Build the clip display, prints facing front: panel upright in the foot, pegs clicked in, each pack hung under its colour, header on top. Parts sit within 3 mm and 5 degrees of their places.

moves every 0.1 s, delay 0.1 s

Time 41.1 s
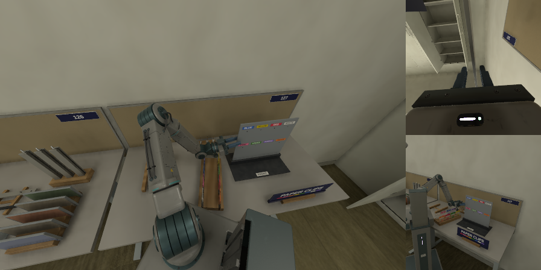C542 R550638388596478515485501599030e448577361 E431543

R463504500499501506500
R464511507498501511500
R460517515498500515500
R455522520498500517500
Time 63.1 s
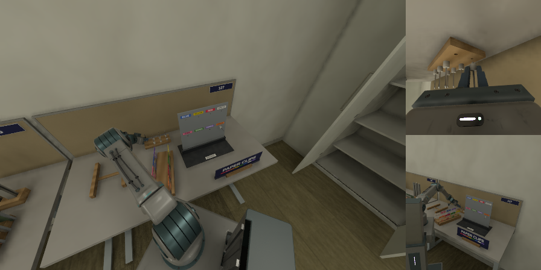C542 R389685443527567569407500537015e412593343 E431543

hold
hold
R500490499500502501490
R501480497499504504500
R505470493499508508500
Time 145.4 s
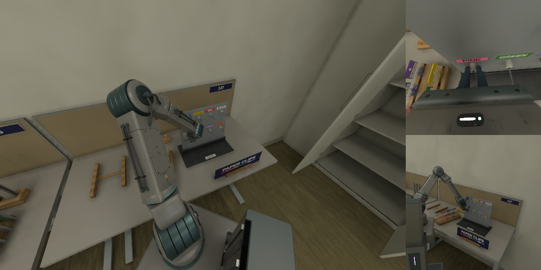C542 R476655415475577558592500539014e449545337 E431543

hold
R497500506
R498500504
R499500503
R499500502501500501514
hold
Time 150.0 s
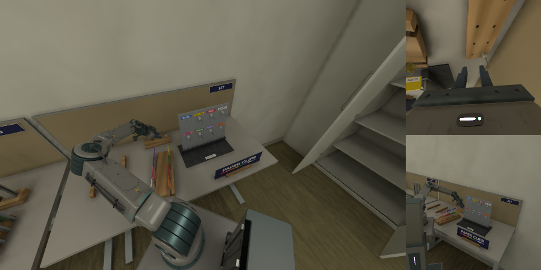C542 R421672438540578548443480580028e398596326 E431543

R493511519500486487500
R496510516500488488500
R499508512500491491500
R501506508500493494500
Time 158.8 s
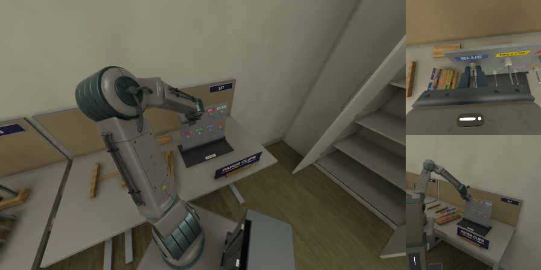C542 R476623415475577558592500539014e453531316 E431543

R495501510
hold
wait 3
R495501509
R495501510
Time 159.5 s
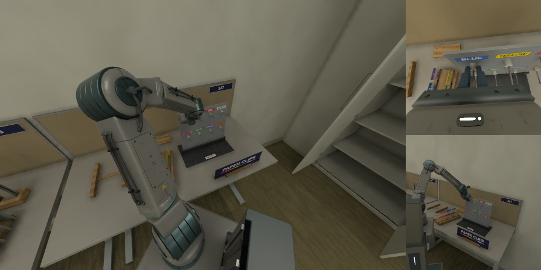C542 R476623416475578558592501539014e452532317 E431543

hold
R495501510
hold
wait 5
R497501506
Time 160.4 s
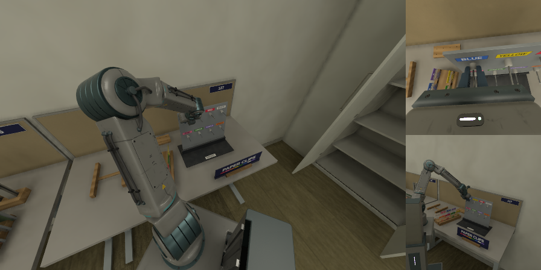C542 R476622417475578558592501539014e452532318 E431543

R498501503
R499500502
R500500500501500501514
hold
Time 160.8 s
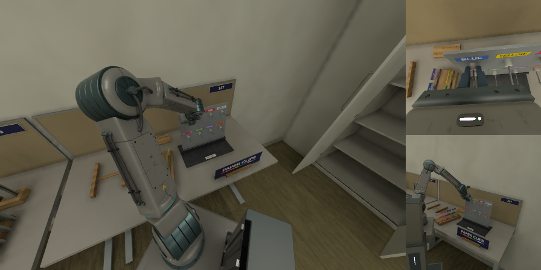C542 R476623415475577559592500539014e453531316 E431543

R501500500
hold
hold
hold
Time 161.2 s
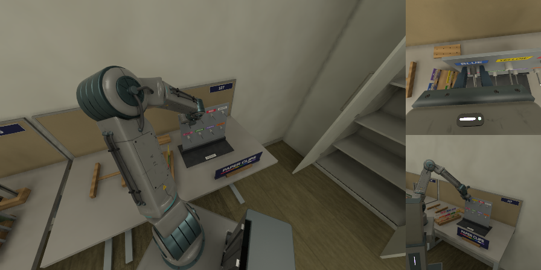C542 R477623415475577559592501539028e453531316 E431543

R504494490
R509489480e510489479
R512486475499502500500
R510488477498504500500
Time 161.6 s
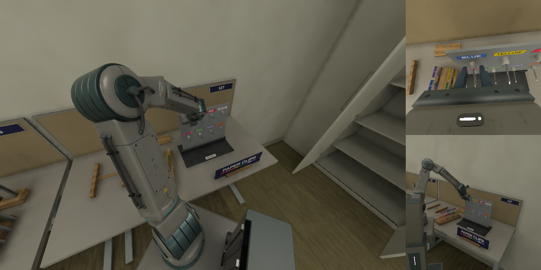C542 R479619410475577559592501539028e455529312 E431543

R508490484495510502500
R507492488493515504540
R506491492493518506540
R506491495493518506540e486501494
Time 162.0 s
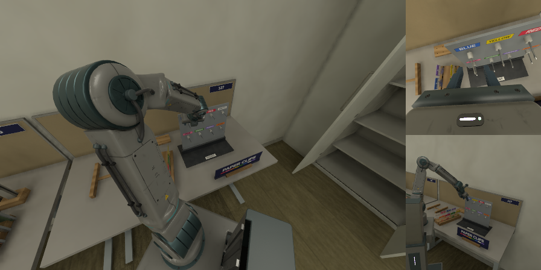C542 R482615403481580557597507523064e459525302 E431543

R506491496492518506528e478505499
R504492497492518506500e474508503
R503491499492518506500
R503491500492518506500
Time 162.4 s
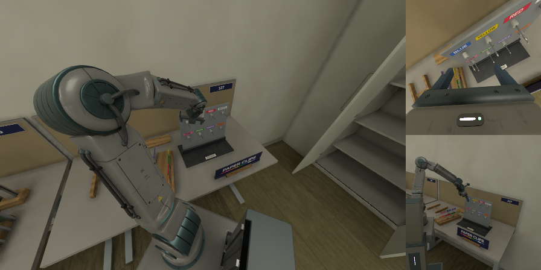C542 R484612401487584553599516499096e452526300 E431543

R502492502491517506500
R500493503491517506500
R499493505490517506500
R498493506489517505500
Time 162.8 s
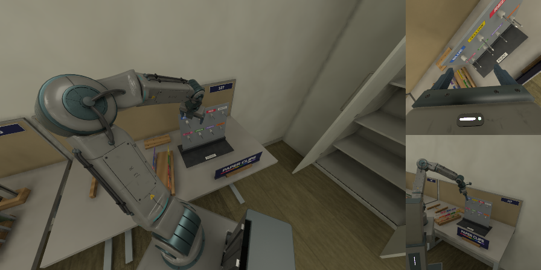C542 R485608402492589544592524468096e442531305 E431543

R497493507489517504500e482518523
R496493508489517504500e485519524
R495493508489516503500e489518525
R495494508488516502500
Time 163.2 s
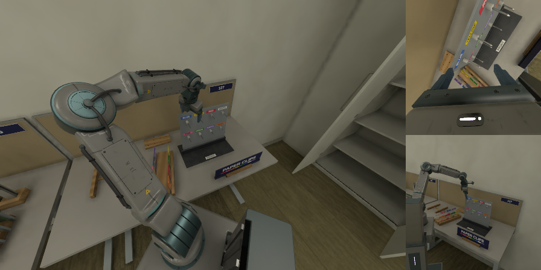C542 R484605406495595531579523443096e435539315 E431543

R494494508488516501500
R493495508488517501500
R493495507489517500500
R494496505489517500500
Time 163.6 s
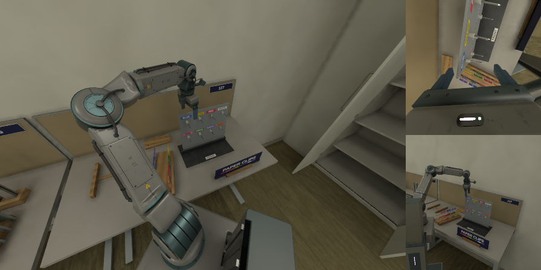C542 R481603408499599517565514425096e432546325 E431543

R494499503490516499500
R496503502491515499500e499517519
R497510501493511500500
R499518500496507501500
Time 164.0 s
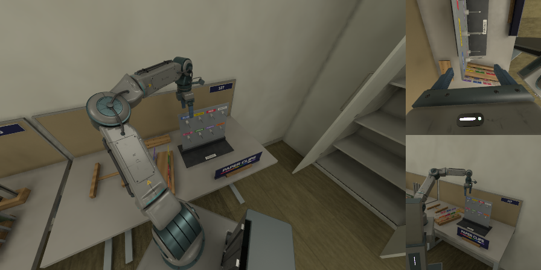C542 R479602410502600502545501411096e432553334 E431543

R500525500
R500529500500501500500
R499527500e492510503
R500522500e493509503
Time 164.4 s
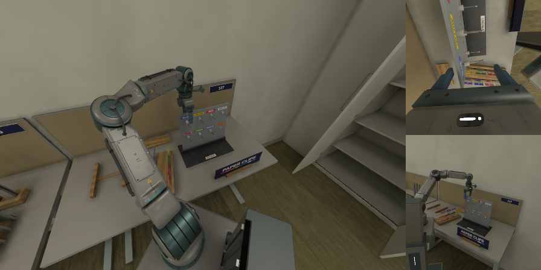C542 R479614410501600498539498408096e430557337 E431543

R500512500
hold
hold
R500500499
hold
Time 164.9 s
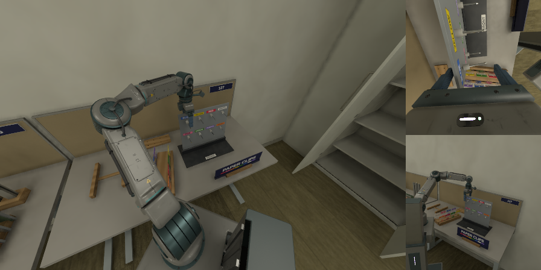C542 R479618410501600498539498408096e428559338 E431543

hold
hold
R500504500
R500509500500500500488
R500515500499500500500
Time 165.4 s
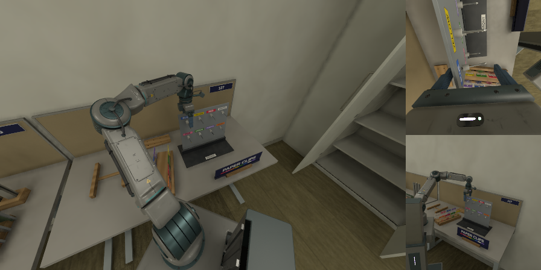C542 R479619410501600498539498408096e428559337 E431543

R500517500499499500500
R500516501
R499512502
R498506505
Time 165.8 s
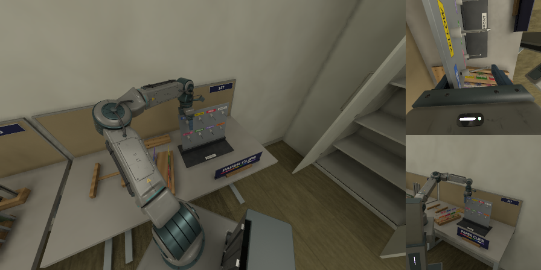C542 R479625410501600497540497408084e427561339 E431543

R497501507
R497499508
R497499507
R497498505
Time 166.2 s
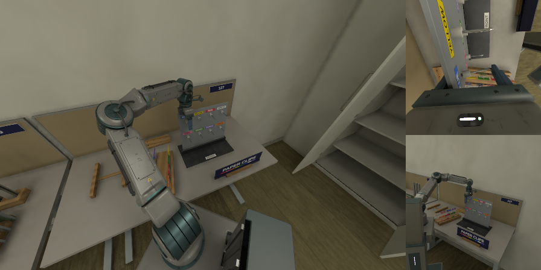C542 R478627413501600497540497408084e428563340 E431543

R496496505
R495494505e499502501
R495492505
R495493505
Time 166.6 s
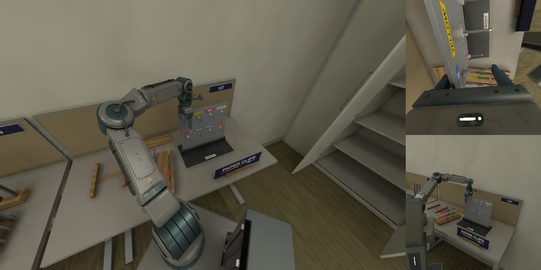C542 R477625414501600496539496408086e428563342 E431543

R496495505
R496498505
R496499505501500500474
hold
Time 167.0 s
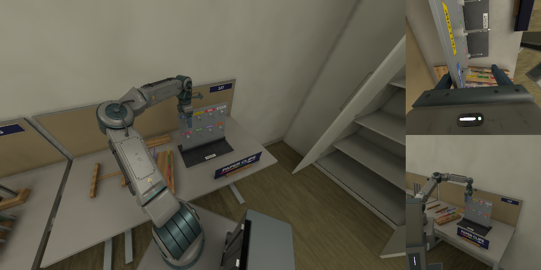C542 R477623414501600496539496408086e428563341 E431543

hold
hold
hold
hold
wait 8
